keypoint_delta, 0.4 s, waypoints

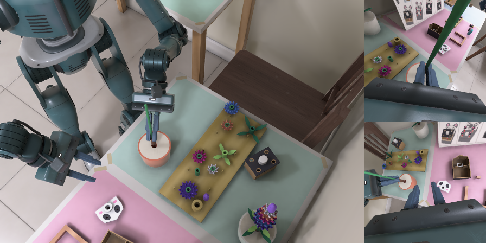R -229 816 319, 61 79 0, -27 21 -94, 30. L -101 907 454, -8 62 -78, -99 1 10, 6. Camera 1041, -2 88 48, 100 2 0

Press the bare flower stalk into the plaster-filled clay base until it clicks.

R500500501500500498501499498 L500514500505500499495500501
